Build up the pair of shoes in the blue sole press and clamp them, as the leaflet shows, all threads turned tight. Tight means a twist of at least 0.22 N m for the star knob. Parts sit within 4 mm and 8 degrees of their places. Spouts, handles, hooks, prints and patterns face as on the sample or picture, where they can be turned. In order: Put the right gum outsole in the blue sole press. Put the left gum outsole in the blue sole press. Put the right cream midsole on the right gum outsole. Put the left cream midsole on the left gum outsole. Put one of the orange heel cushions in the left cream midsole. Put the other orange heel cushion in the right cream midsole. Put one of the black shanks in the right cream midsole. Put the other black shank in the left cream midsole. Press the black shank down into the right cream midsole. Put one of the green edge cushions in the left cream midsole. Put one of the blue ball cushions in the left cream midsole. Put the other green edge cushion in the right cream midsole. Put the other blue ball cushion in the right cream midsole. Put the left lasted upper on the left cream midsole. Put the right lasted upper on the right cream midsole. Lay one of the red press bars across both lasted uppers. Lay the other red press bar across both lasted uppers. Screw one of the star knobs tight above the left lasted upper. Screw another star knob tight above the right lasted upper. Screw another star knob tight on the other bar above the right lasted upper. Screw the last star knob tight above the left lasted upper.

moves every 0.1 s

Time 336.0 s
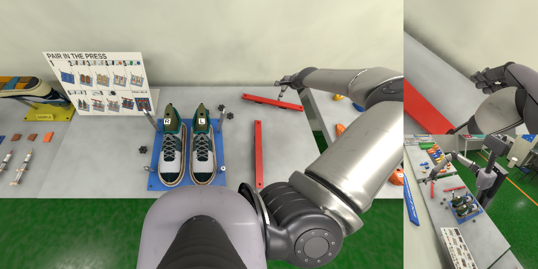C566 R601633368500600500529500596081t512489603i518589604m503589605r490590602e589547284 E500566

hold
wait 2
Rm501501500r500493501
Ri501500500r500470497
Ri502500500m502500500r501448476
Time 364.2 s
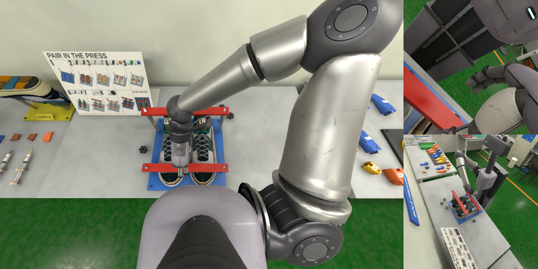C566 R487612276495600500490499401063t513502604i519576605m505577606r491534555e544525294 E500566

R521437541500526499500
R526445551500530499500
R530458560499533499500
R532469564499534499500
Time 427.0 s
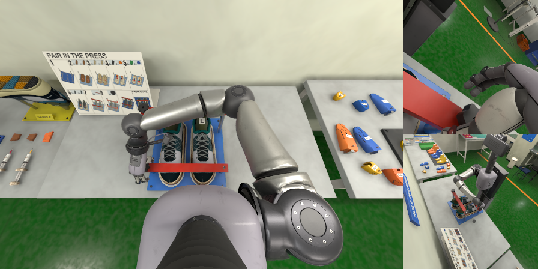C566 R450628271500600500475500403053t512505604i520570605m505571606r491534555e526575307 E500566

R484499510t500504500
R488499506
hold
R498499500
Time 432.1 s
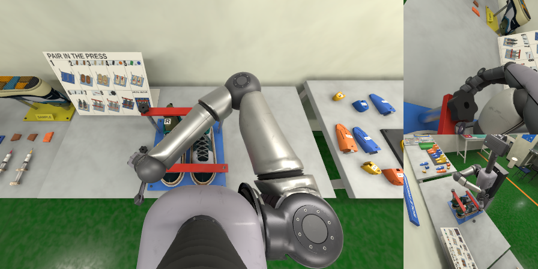C566 R447628273499600500412499548034t502517603i522561605m510566606r491536547e526565307 E500566

Rt507485501i499519500m497516499r500499504
R500499500t508488501i498514500m497511499r500499504
R500490500500501500500t506494501i498506500m497502500r500499504
R500479501500503500500t504499500r500499504
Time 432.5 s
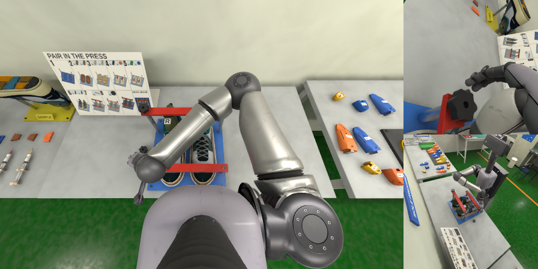C566 R447627273500600500412499548062t510503604i520576606m507578605r491535552e526564307 E500566

R504472511500510500500i500499500r500499504
R508473521500516499500t502500500m499499500
R509482522500515499500
R505491513500509500500
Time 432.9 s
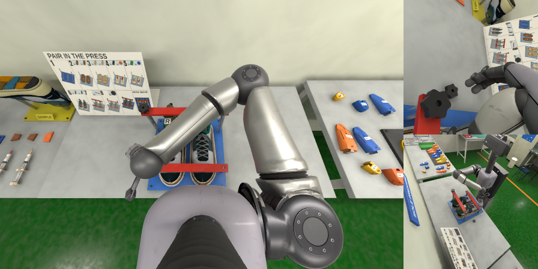C566 R449618279500600500421500561060t512503604i520575606m505576605r492534555e529559308 E500566

hold
hold
hold
hold
hold
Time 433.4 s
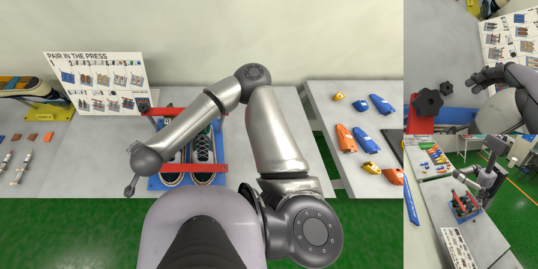C566 R449618280500600500422499562060t513503604i520575606m505576605r492534556e529559308 E500566

B498501500
B493506500
B484513500
B474521500
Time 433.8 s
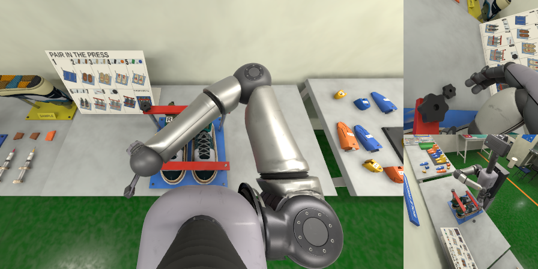C566 R449618279499600500422499562060t513503604i520575606m505576605r492534556e529559308 E500566

B465527500
R498499497 B458533500
B453537500
B449541500
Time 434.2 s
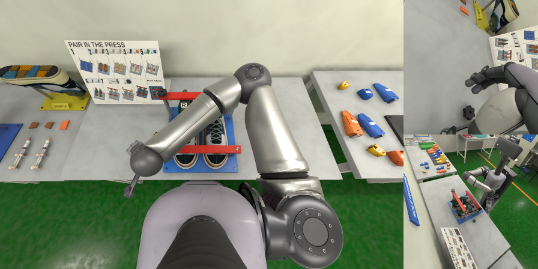C566 R449618280500600500422499562060t513503604i520575606m505576605r492534556e531559310 E500566

B446543500
B445543500
B447542500
B450540500
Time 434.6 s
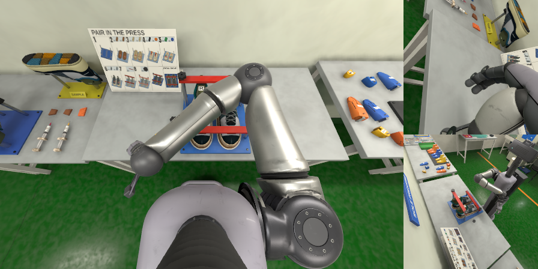C566 R449618280500600501422499562060t513503604i520575606m505576605r492534556e532559311 E500566

B454537500
B459532500
B467526500
B475520500
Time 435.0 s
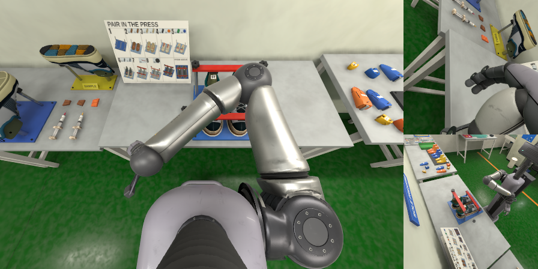C566 R449618280500600501422499562060t513503604i520575606m505576605r492534556e531559310 E500566

B484513500
hold
hold
R502500502
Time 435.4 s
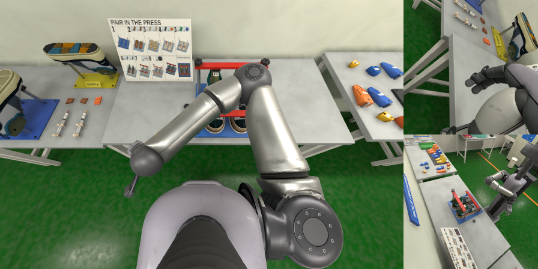C566 R449618280500600501422499562060t513503604i520575606m505576605r492534556e529559308 E500566

hold
hold
hold
R504500511500508500500t500499500i500501500m500501500
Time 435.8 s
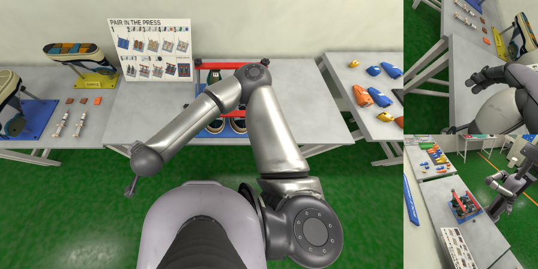C566 R449618280500600500422499562060t513503604i520575606m505576605r492534556e530559308 E500566

R509501525500517500500
R515503542500526500500
R519505555500530500500e521504503
R523507564500532500500e525507503
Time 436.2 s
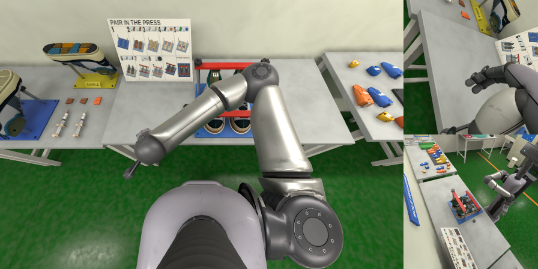C566 R454619294500600500443500582062t512502604i520576606m505577605r492534556e534559308 E500566

R525508568500532500500e524507502
R526509570500532500500e521505501
R525510570500532500500e517508501
R525512571500533500500e513510501
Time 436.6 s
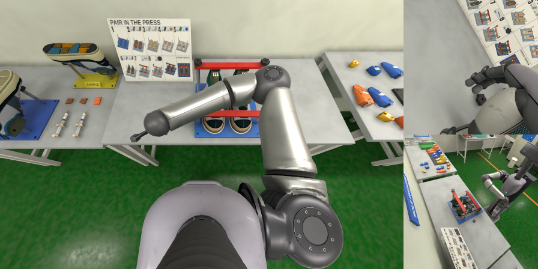C566 R463622318500600500478500598062t512502604i520576606m505577605r492534556e541561309 E500566

R525513570501532500500e506509501
R526515570501532500500e501511500
R525518569501532499500e495515501
R524523567500532500500
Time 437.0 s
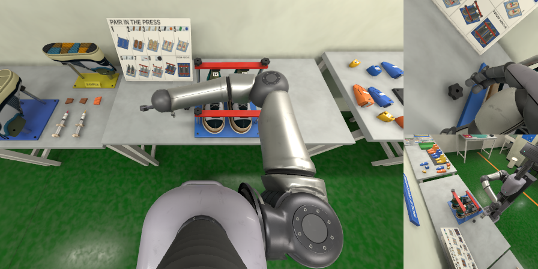C566 R472628342500600500516500599062t512502604i520576606m505577605r492534556e543565309 E500566

R522526563500532500500
R519534552501529500500
R514536538501524500500
R507527521501515500500
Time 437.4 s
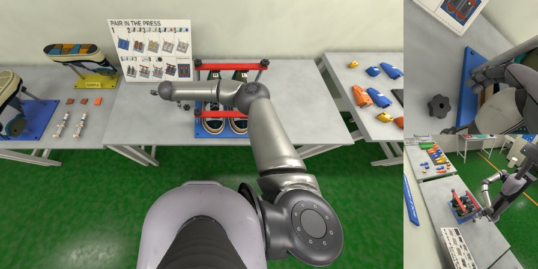C566 R479640359500600500548501588062t512502604i520576606m505577605r492534556e536573308 E500566

hold
R500503501
hold
hold
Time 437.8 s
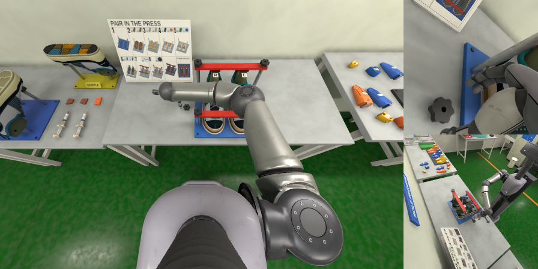C566 R479642361500600500551500586062t512502604i520576606m505577605r492534556e533576308 E500566

R500498500500492500500
R501497501500484500500
R502497501501475500500
R503497501501470500500
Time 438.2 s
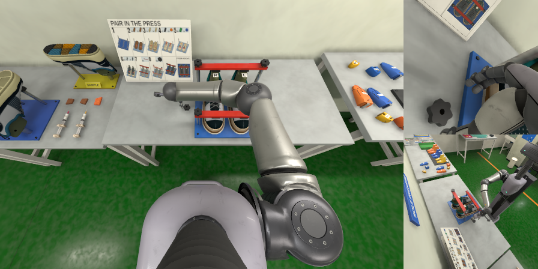C566 R480642361500600500529500596062t512502604i520576606m505577605r492534556e539573309 E500566

R502500501500469500500e528495500
R502501501500473500500
R501503500500482500500
hold
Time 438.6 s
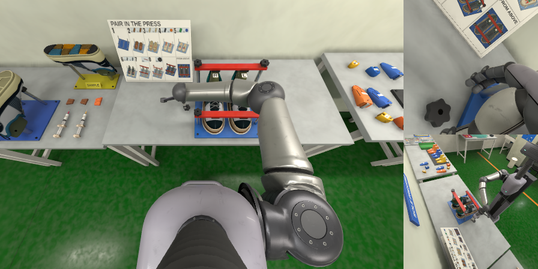C566 R481643362500600500505500600062t512502604i520576606m505577605r492534556e545573308 E500566

hold
hold
R499513499t500505500i500497500m500496500
R499526499500499500500t500506500i500496500m500495500
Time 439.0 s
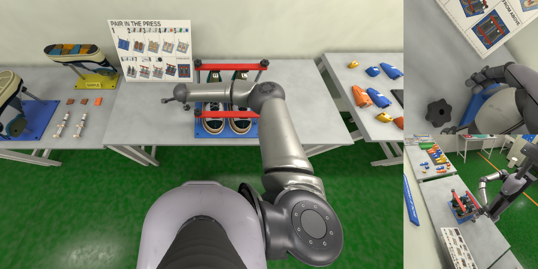C566 R481645362500600500504500600058t513504604i520575606m505575605r492534556e545573309 E500566

R499533499i500496500m500495500
R499529500t500505500i500496500m500495500
R499522500t500505500i500496500m500495500e495516498
R499516499t500505500i500496500m500495500
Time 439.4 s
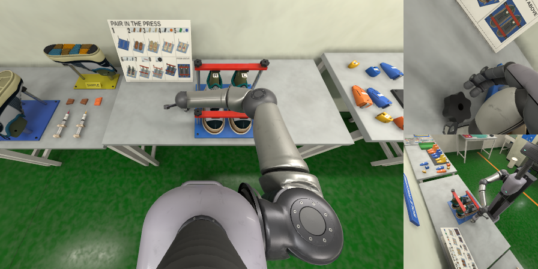C566 R480654362500600500503500600046t513510604i520570606m505568605r492534556e543579308 E500566

R499509499t500505500i500495500m500495500
Rt500504500i500495500m500495500
Rt500504500i500495500m500495500
Rt500504500i500494500m500495500
